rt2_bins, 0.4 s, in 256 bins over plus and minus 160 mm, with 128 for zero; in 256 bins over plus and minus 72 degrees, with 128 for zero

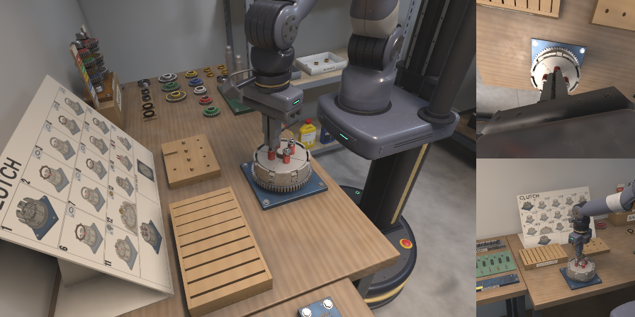R 443 188 1001, 1 1 -100, 43 -90 0, 4. Base. Camera 635 631 1344, -20 -75 -63, -95 31 -8

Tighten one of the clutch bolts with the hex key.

0 129 127 128 128 128 79 254 128 128 128
